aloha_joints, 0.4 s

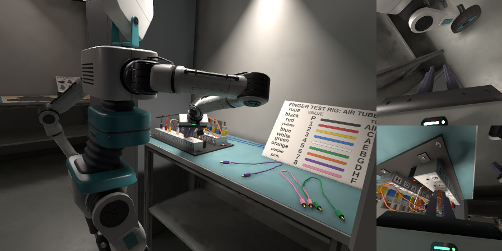R joints 87 45 -112 130 38 -30 46, 395 16 923, 32 70 -64, -91 42 0, 12. L joints -52 17 11 74 113 -27 -30, 63 372 513, 49 -19 -85, -77 36 -52, 30. Torso joints 375. Base. Camera -250 -860 1207, 58 78 -21, 81 -59 5
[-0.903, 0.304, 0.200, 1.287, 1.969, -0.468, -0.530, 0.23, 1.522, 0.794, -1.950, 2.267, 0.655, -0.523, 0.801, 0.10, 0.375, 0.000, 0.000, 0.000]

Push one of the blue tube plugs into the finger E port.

[-0.901, 0.301, 0.202, 1.285, 1.970, -0.470, -0.534, 0.23, 1.547, 0.814, -1.958, 2.286, 0.678, -0.519, 0.789, 0.21, 0.375, 0.000, 0.000, 0.000]
